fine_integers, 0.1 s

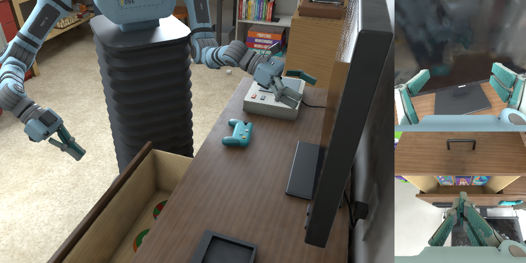R 434 -321 339, 54 54 -64, -71 71 0, 0. L 628 289 489, 82 51 -26, 53 -85 0, 120. Camera 1260 -308 939, -75 32 -58, 40 91 -1
43430,-32122,33859,-8782,21273,4131,0,62834,28904,48853,-21658,-6244,-16679,12000

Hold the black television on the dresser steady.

43446,-32135,31936,-8785,21276,4124,31,62853,28889,46937,-21651,-6251,-16693,12000
